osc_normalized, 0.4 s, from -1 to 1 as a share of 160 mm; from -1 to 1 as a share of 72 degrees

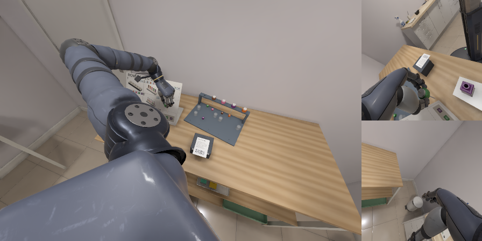R 352 -437 525, 0 0 -100, 100 0 0, 96, tips 15 -12 123, 21 106 124, 4 106 125, -13 107 122, -28 104 102. L 256 582 224, 1 0 -100, -33 94 -1, 20, tips 16 -28 125, 24 -63 126, 6 -64 125, -10 -43 56, -22 -42 51. Base. Head 63 51. Camera 85 68 725, 29 56 -77, 89 -46 0

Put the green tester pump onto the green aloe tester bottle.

[0.000, 0.000, 0.000, 0.000, 0.000, 0.000, -1.00, 0.000, 0.000, 0.000, 0.000, 0.000, 0.000, 0.000, 0.000, 0.000, 0.000, 0.000, 0.000, 0.000, 0.000, 0.000, -0.436, 0.008, 0.016, -0.001, 0.001, 0.452, 0.88, 0.000, 0.000, 0.000, 0.000, 0.000, 0.000, 0.000, 0.000, 0.000, 0.000, 0.000, 0.000, 0.000, 0.000, 0.000, 0.000, 0.000, 0.000, 0.000, 0.000]
